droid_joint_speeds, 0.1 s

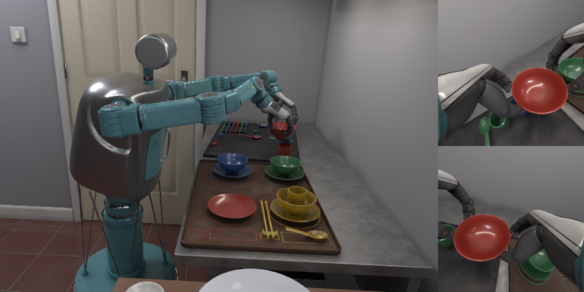R joints 114 -11 -86 61 60 -75 99, 634 162 149, 7 38 -92, 96 -27 -4, 43, tips 12 18 124, 20 78 126, 4 76 125. L joints 108 56 -78 84 93 -63 32, 652 275 149, -7 -39 -92, -100 7 4, 44, tips 13 -18 124, 20 -77 125, 4 -76 125. Torso joints 157. Base. Camera 609 -1213 553, -15 93 -34, 98 17 3

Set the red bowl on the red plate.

[-0.15, 0.78, 0.18, 1.14, -0.19, -0.30, 0.24, 0.57, 0.000, 0.000, 0.000, 0.000, 0.000, 0.000, 0.000, 0.000, 0.000, 0.05, -0.19, -0.11, 0.49, -0.36, 0.05, 0.76, 0.55, 0.000, 0.000, 0.000, 0.000, 0.000, 0.000, 0.000, 0.000, 0.000, 0.009, 0.000, 0.000, 0.00]
